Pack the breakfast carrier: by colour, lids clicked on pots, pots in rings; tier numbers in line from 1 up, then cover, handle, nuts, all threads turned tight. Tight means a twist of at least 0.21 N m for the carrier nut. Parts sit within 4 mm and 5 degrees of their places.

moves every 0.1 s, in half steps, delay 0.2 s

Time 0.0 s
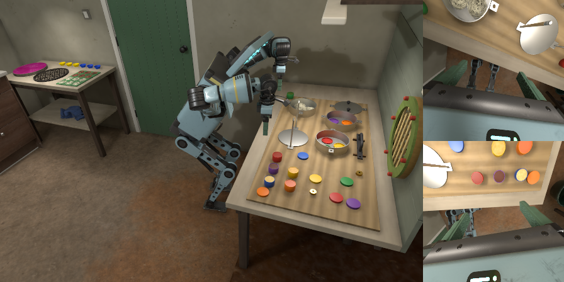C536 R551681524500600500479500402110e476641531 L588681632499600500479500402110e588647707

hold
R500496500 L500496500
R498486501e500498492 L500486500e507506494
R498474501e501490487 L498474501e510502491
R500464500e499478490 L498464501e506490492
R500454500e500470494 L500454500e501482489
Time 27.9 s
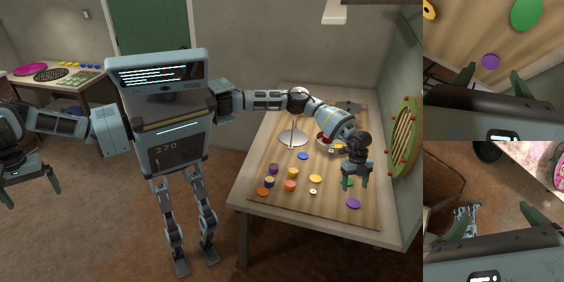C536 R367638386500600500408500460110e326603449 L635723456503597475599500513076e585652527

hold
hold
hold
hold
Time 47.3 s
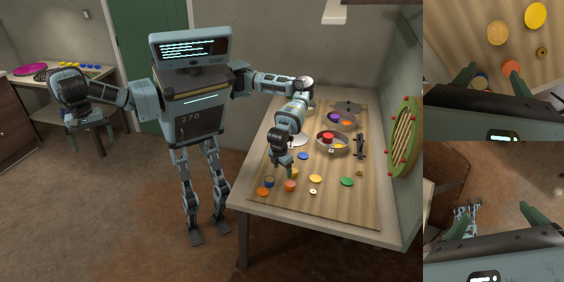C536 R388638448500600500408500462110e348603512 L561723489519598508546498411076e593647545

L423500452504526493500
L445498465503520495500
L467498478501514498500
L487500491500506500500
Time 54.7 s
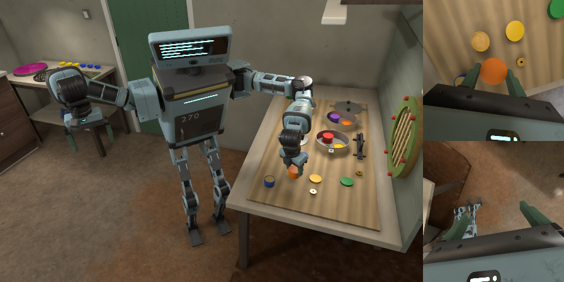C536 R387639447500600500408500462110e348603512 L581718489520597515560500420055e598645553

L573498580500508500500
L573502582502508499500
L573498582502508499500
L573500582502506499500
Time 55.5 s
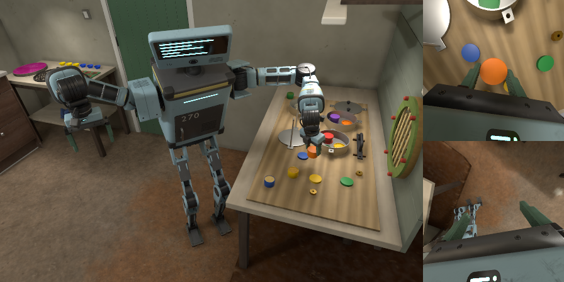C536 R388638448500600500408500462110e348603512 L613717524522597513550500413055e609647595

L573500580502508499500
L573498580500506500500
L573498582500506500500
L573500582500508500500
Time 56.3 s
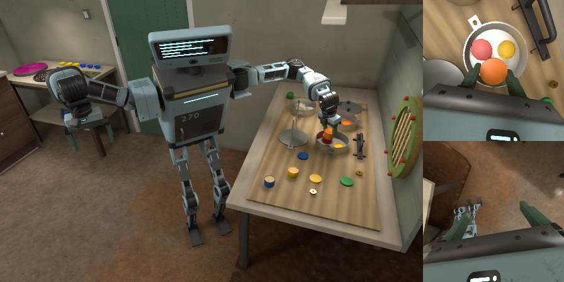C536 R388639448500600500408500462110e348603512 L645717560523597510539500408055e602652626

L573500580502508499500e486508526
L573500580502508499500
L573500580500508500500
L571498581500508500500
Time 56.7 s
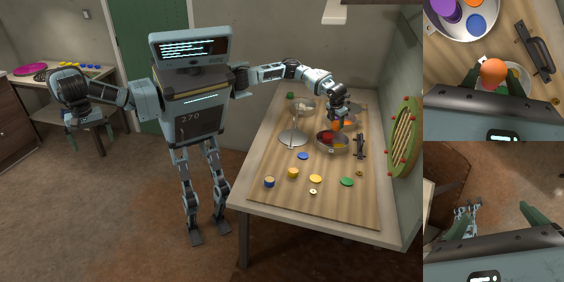C536 R388638448500600500408500462110e348603512 L661717577523597509534500406055e600654632

L571498581500508500500
L570500577499508498500
L566500572499506498500
L558498563500506500500
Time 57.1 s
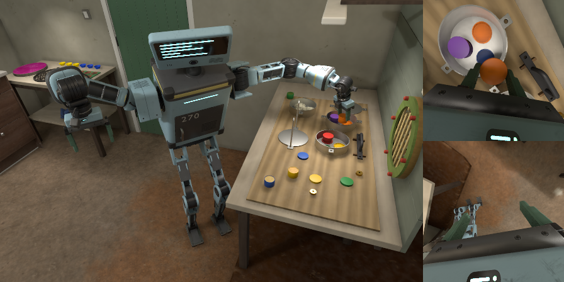C536 R388638448500600500408500462110e348603512 L677717595523597507528500404055e600653632

L543498545
L525500526
L511500512501502498500
hold
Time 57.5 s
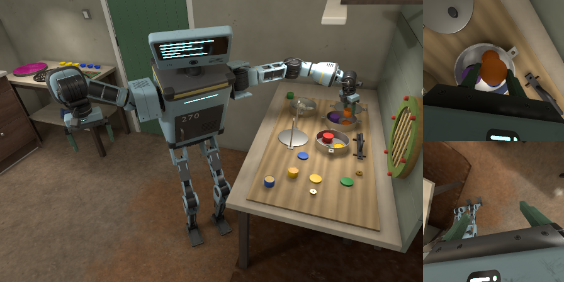C536 R388638448500600500408500462110e348603512 L688716608524597506525500403055e602652626

hold
hold
hold
L500510500
L500524500499500498500
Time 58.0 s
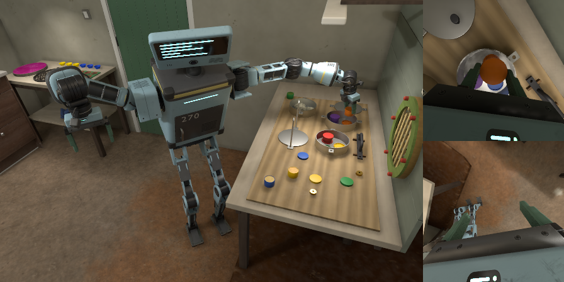C536 R388638448500600500408500462110e348603512 L689716608525597507524500403055e602652627

L502542501501500498500
L501554502501500498500
L500550500
L500540500
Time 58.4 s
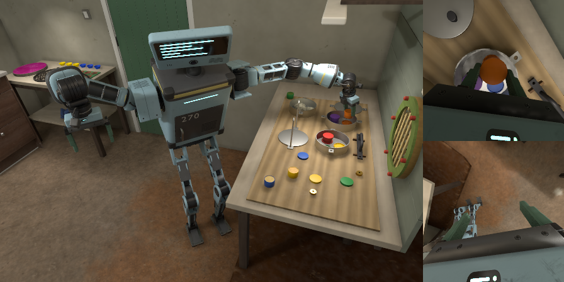C536 R387638448500600500408500462110e348603512 L689723609526596507524501403055e603652625

L500526500
L500516500499500498511
L500508500
hold
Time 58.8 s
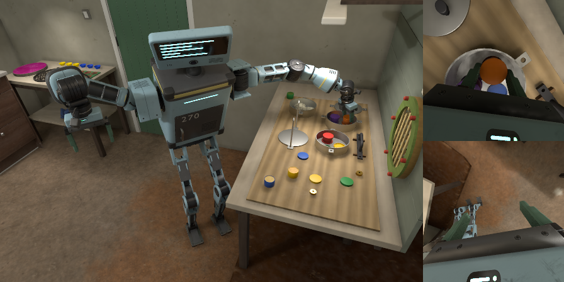C536 R388638448500600500408500462110e348603512 L689731609526596507524500403055e604653622

L500500500
L499498498
L499488498
L498476499501500502500
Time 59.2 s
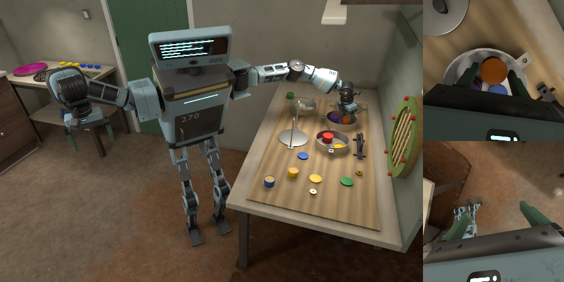C536 R388638448500600500408500462110e348603512 L689732609527596507524500403066e604653623

L494462493
L488456485501504502500
L474466463501510502500
L458484443501516504510
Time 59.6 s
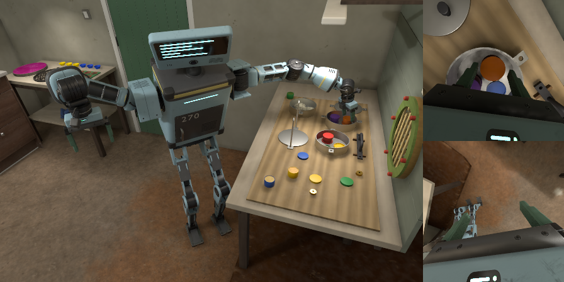C536 R388638448500600500408500462110e348603512 L688726608526596507524500403066e602652626

L447496425499520504500e488506518
L441502416500522506500e496508509
L439502410500522506500
L438502411500522506500
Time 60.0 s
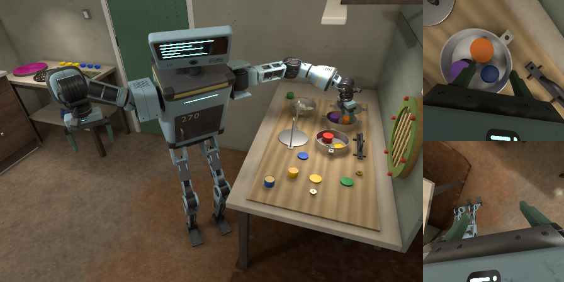C536 R388638448500600500408500462110e348603512 L679722594524597503511501401076e600653631

L438500411500524506500
L438502413500524508500
L438502413500522508500
L438502413500522506500
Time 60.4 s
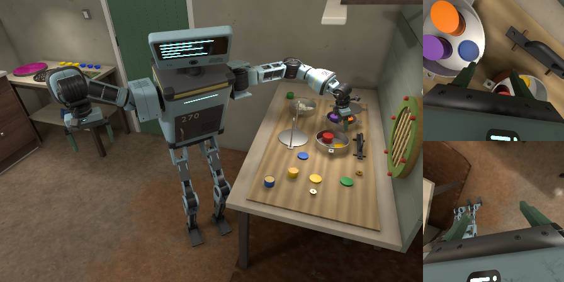C536 R387639448500600500408500462110e348603512 L665723575520598500493501400076e602652628

L438500413502524506500
L438500413502522506500
L438500413502522506500
L438500413502522506500
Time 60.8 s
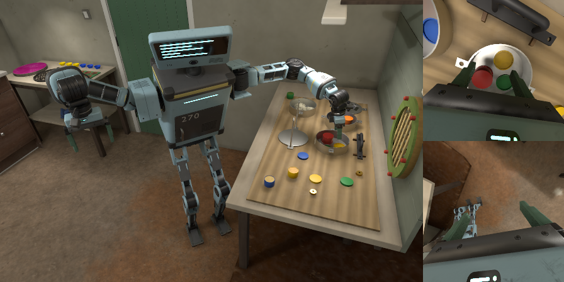C536 R388638448500600500408500462110e348603512 L651723555515599498476502403076e605651620

L438502413502524508500e516488442
L438502413502524508500
L440498412502522506500
L439502415502522506500
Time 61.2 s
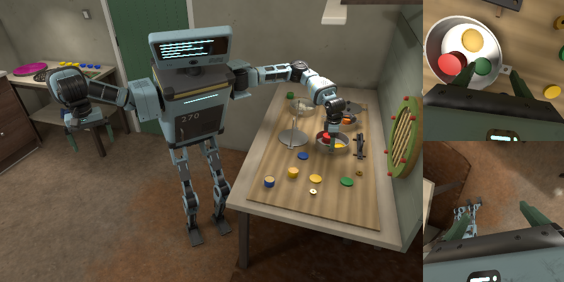C536 R388638448500600500408500462110e348603512 L637723536510599497460501408076e608649607

L438500413503522505500
L436500413503522505500
L436500413503524505500e495492417
L439502417503524505500e490492414
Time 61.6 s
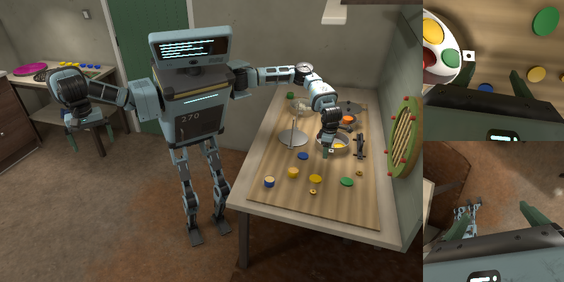C536 R388638448500600500408500462110e348603512 L623723517505600498445502417076e609648590

L444500421502520506500e487498419
L451500432501516504500e485498434
L465500453501512502500
L478498471501508502500
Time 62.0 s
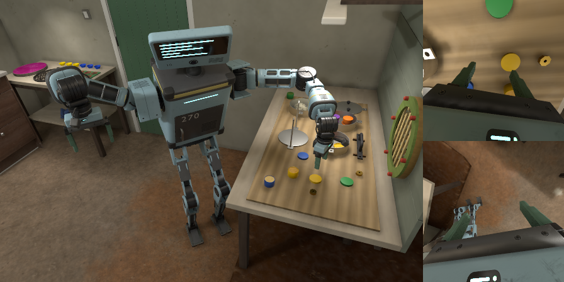C536 R387639447500600500408500462110e348603512 L610724500501600500432501427076e606647573

L491502488
L499500496500502500500
hold
L500500500
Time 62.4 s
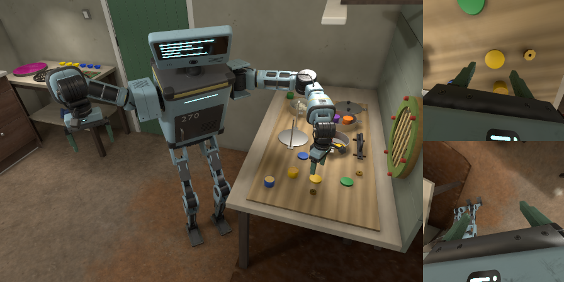C536 R388639448500600500408500462110e348603512 L606724494500600501428501430076e605647568

hold
hold
L500508500
L499520498
L499538496
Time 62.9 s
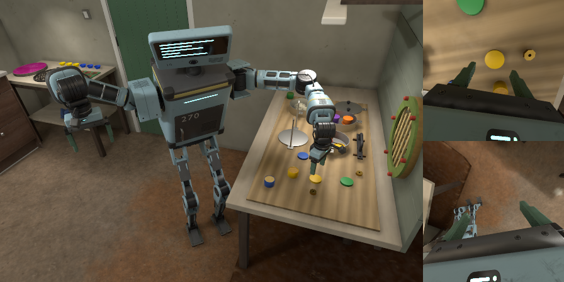C536 R387638448500600500408500462110e348603512 L606724494500600501428501431076e605647568

L499552496
L499556498498498501500
L500550500
L500536500
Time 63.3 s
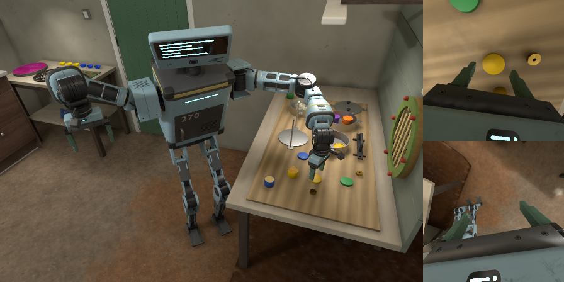C536 R388639447500600500408500462110e348603512 L606734494500600500429500430076e604652566

L500522500
hold
L500502500
L500500500500500500460
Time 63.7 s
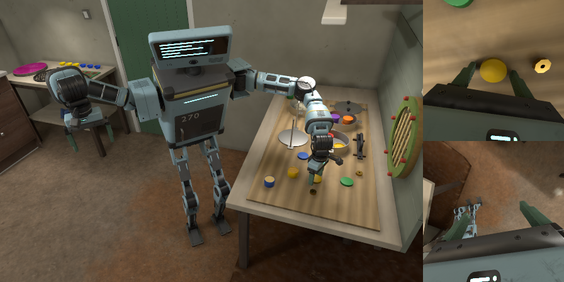C536 R388638448500600500408500462110e348603512 L606740494500600500429500430076e604655565

L500500500500500500460
L500500500500500500460
L500500500500500500460
L500500500500500500490
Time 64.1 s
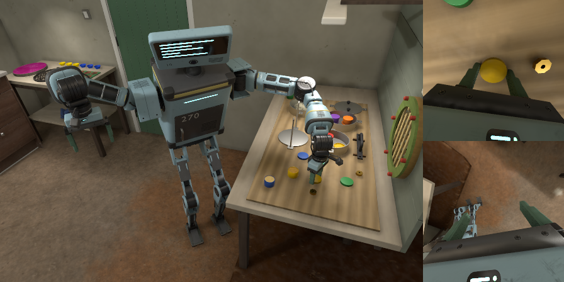C536 R388638448500600500408500462110e348603512 L606740494500600500429500430055e603655565

L500500500500500500490
L500498500500500500490
L500488500
L498474501
L494464502500502500500
L488460501500506500500
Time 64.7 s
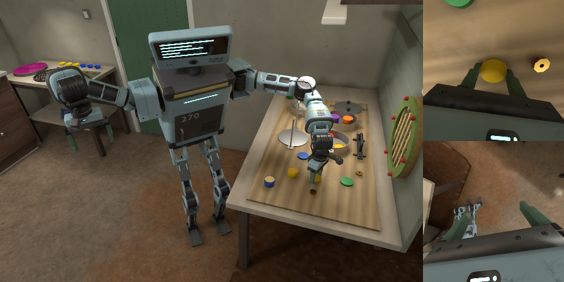C536 R388638448500600500408500462110e348603512 L606737494500600500429500430055e604653566

L474462503502516501500
L460462504502524501500
L446460508500530500500e503472510
L438458508500534500500
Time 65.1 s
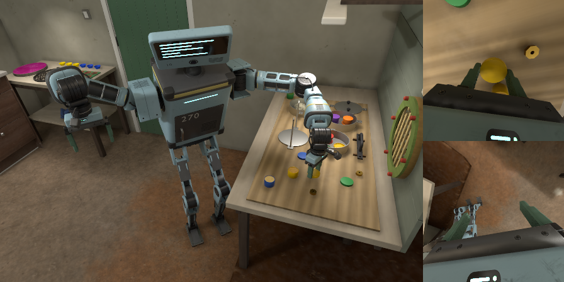C536 R388638448500600500408500462110e348603512 L600729494500600501421500438055e605650568

L440460507500534500500
L446466506500532500500
L462474504500522500500
L476484502502512501500
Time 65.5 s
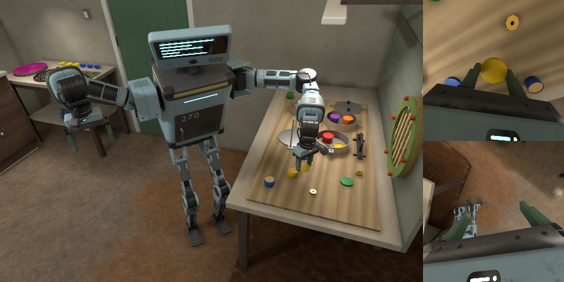C536 R387639448500600500408500462110e348603512 L588720496500600500408500460055e605645569

L488492501501506502500
hold
hold
hold
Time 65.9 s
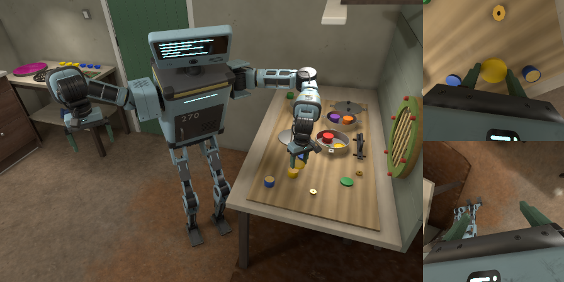C536 R388639448500600500408500462110e348603512 L584718496500600500406500465055e605644569

hold
L498508507
L494518518
L489536530
L488550534
L492554525
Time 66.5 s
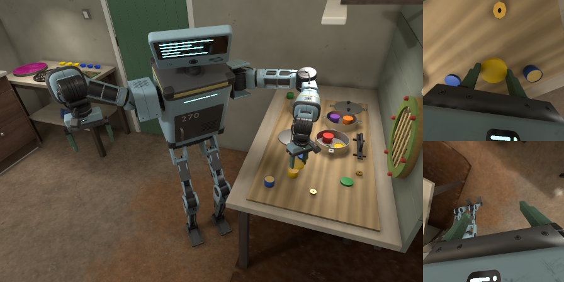C536 R387638448500600500408500462110e348603512 L583721499500600500406500465055e606646571

L497548511
L499540504
L500534500
L500526500
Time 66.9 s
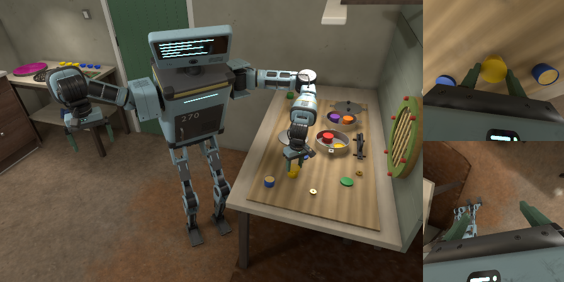C536 R388638448500600500408500462110e348603512 L582732504499600500406500465055e606650572

L501532502
L501534502e497506488
L501526502
L501506502502500499500
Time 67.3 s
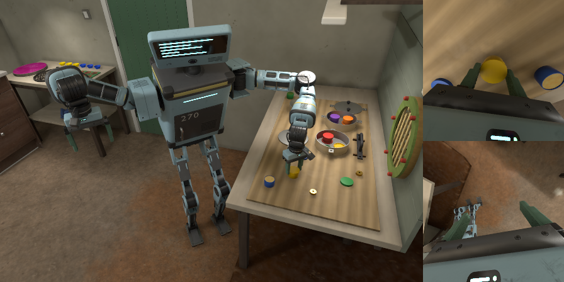C536 R387639448500600500408500462110e348603512 L582734503500600499406499465056e606651571

L501488502
L501460502
L501434496
L505434480
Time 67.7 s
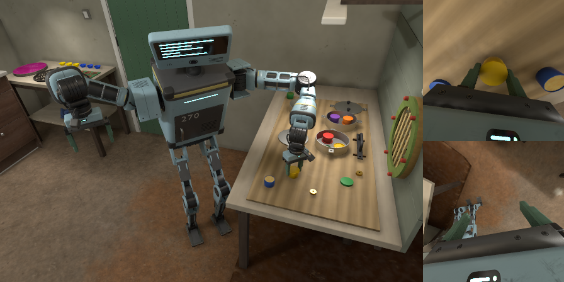C536 R388639447500600500408500462110e348603512 L582733504500600500406500465055e606649572

L511444464
L513460463
L510474475
L505488488
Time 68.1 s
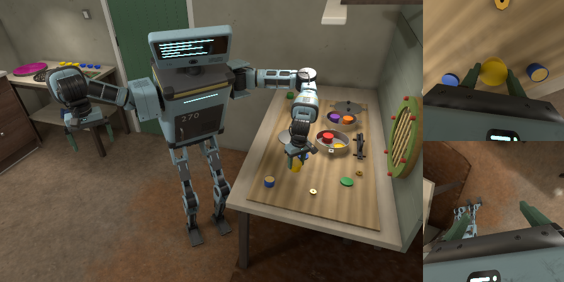C536 R387638448500600500408500462110e348603512 L584720498500600500406500465055e605645569

hold
L500500500
hold
hold
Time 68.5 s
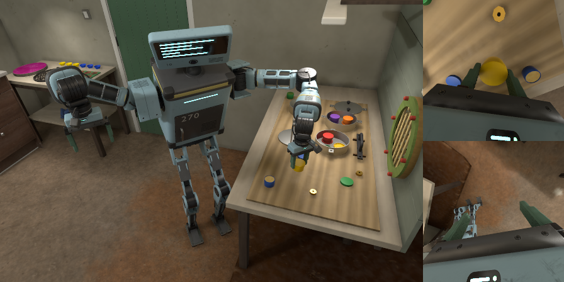C536 R388638448500600500408500462110e348603512 L585718496500600500406500465055e605644568

L508500506500496500500
L519498518500492500500
L539498531500484500500
L557498545500476500500
L570500556500470500500e514500562
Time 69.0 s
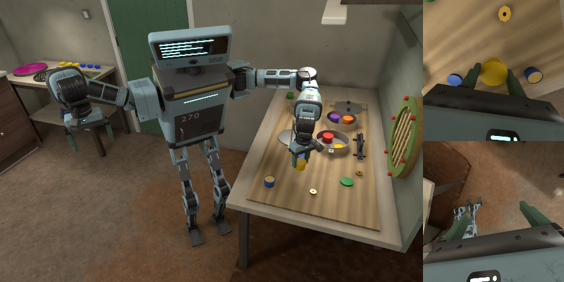C536 R387639447500600500408500462110e348603512 L589718499500600500409500459055e606645573

L576500563500468500500e511498567
L579498566500466500500
L581496566500466500500
L582502568502466499500
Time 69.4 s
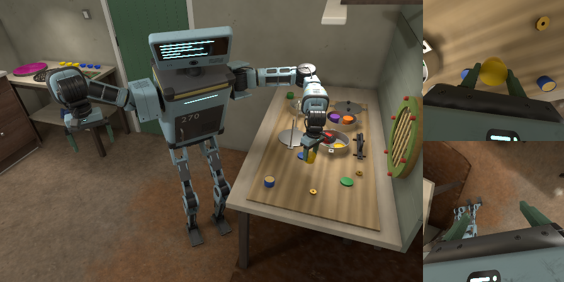C536 R388638448500600500408500462110e348603512 L605717512500600500421500438055e609645588

L581498564500466500500
L581498564500466500500
L581500566502466499500
L579500566502466499500
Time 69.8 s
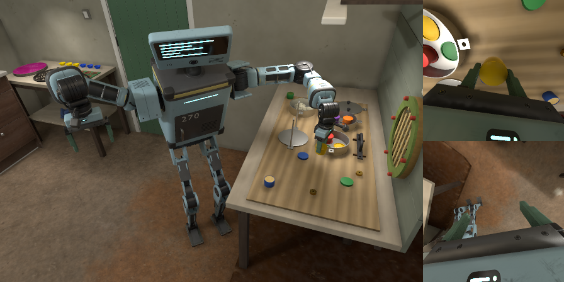C536 R388639448500600500408500462110e348603512 L623717527500600500440500420055e609647601

L579498564500466500500
L581498564499466498500
L579498564499468498500
L571498558500470500500
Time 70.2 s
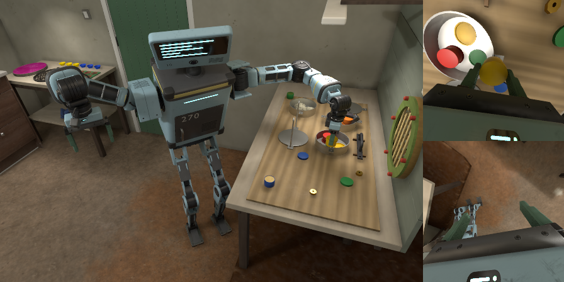C536 R388638448500600500408500462110e348603512 L641717541500600500462500407055e608649609

L562498548500474500500
L545500536502482499500
L526500522502488499500
L513498509
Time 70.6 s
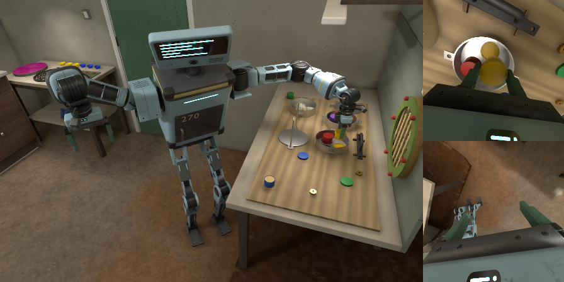C536 R388638448500600500408500462110e348603512 L655717552499600500481500402055e607649611

hold
hold
hold
hold
L499512498
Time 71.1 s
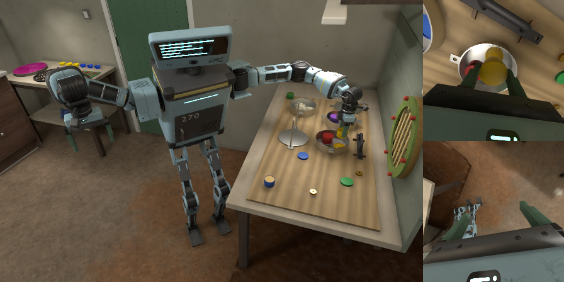C536 R388638448500600500408500462110e348603512 L656717553500600501483501401055e607649611

L501526498
L504548499
L504562499498500499500e505502486
L502560499
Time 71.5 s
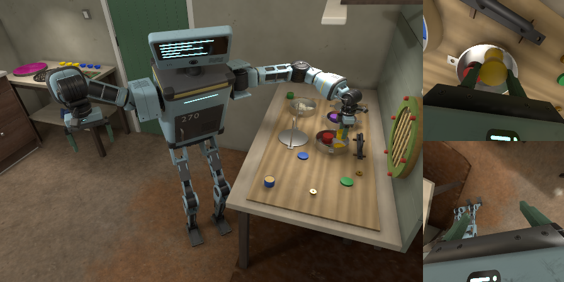C536 R387638448500600500408500462110e348603512 L657722553500600501483501401055e608650609

L502542499
L498530501
L498520501500500500511
L500510500
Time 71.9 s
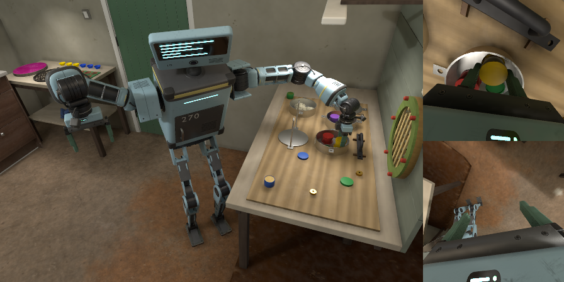C536 R388638448500600500408500462110e348603512 L657733553500600500483500401055e608651606

hold
hold
L500498500
L500488500
L500476500
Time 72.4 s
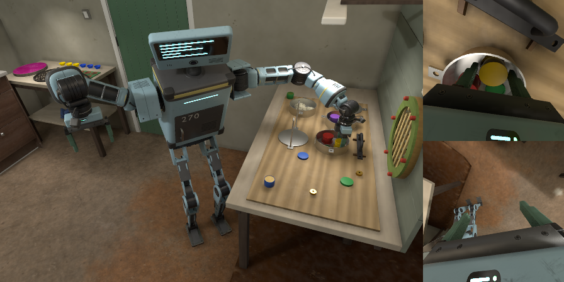C536 R388638448500600500408500462110e348603512 L657734552500600500483500401066e608651606

L498460492
L495452481499502498500
L489464457500508494500
L484482432500514492510
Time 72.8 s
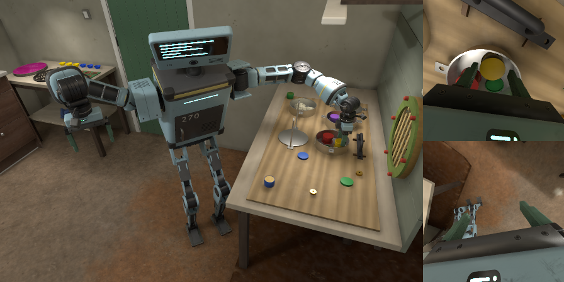C536 R388638448500600500408500462110e348603512 L657726551501600500482500402066e608650607

L481492410497518490500
L479498402497518490500
L476498399496518491500
L475498397495518489500e499490432
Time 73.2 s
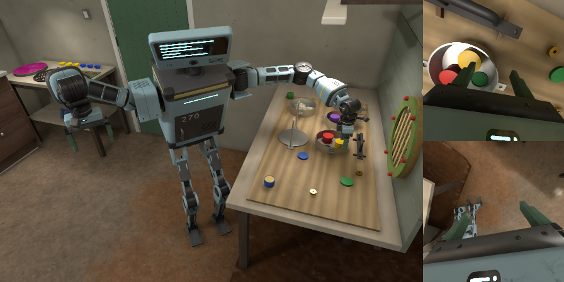C536 R388639448500600500408500462110e348603512 L652724533508600498471500404076e609649598

L476500399495518489500
L475498397495518489500
L476502399496518491500
L478500398496516491500
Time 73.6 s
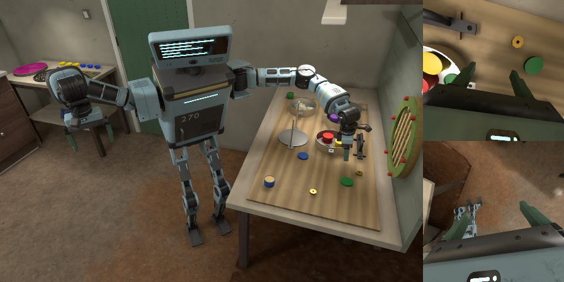C536 R387639448500600500408500462110e348603512 L647724510515599493458500409076e608648582

L478498409496516491500
L479498421496516491500
L487498443496512493500
L493500467497506497500
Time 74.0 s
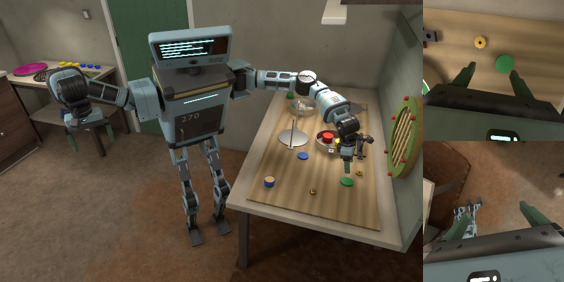C536 R388639447500600500408500462110e348603512 L642724490520597488447500415076e604649567

L496500486498502499500
hold
L500500500
hold
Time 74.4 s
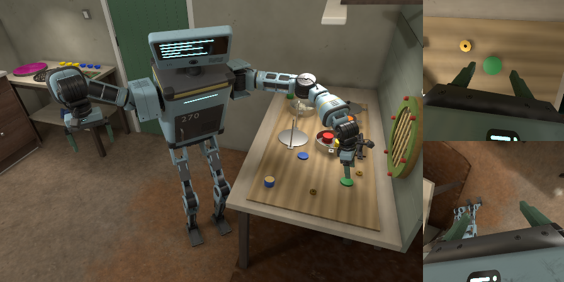C536 R388638448500600500408500462110e348603512 L641724486521597486445500417076e603650564

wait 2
L500508500
L502520499
L501538498
L501552498
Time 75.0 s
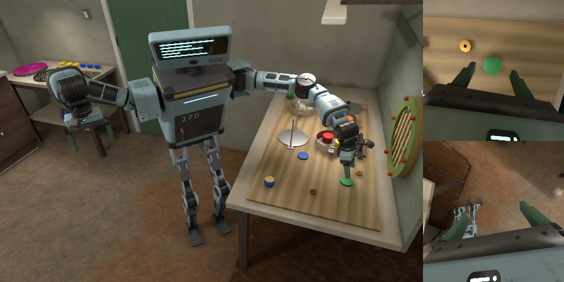C536 R387638448500600500408500462110e348603512 L641725486521597486445500417076e603651563

L502556499
L500548500
L500534500
L500522500
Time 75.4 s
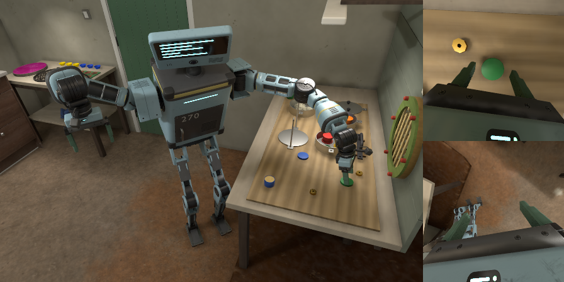C536 R388639448500600500408500462110e348603512 L641736485521597486445500417076e601657560

hold
hold
hold
L501504502502500499460
